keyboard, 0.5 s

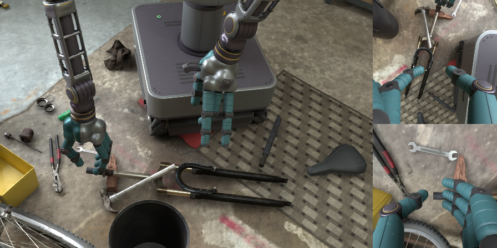R -289 1315 901, -2 99 -14, 100 2 -2, 40, tips 0 -34 232, 37 31 234, 0 35 236, -37 34 236. L 117 1030 943, -25 97 -7, -25 1 97, 60, tips 0 46 232, 37 -164 206, 0 -43 235, -37 -164 207. Camera 1402, 5 76 65, 100 -7 0

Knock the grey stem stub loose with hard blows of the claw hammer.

R> a7 f1 x12 middle 0 -3 -1 ring 0 -4 -2 L> x1
